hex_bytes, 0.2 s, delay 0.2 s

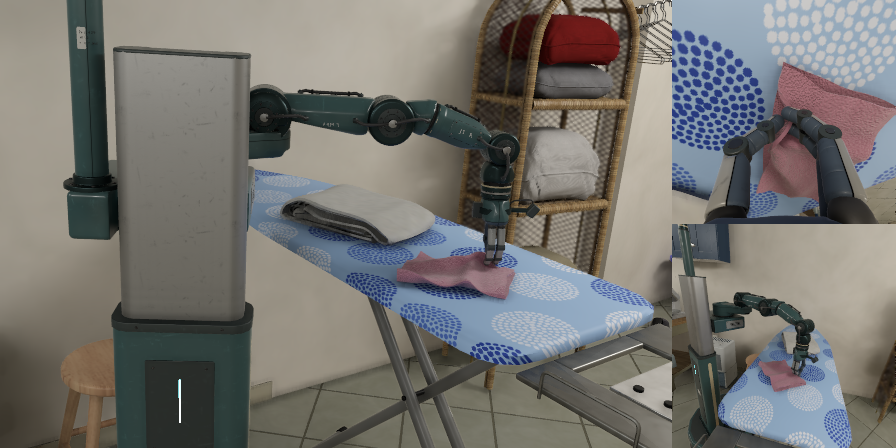R 345 451 1325, 4 100 -5, 3 -5 -100, 0, tips 0 -7 122, 10 4 123, -10 7 124. Camera 1385, 2 29 96, 100 -6 0

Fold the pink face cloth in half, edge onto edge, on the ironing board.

8008008008008008009A08007667F78008A17F88008A67F7
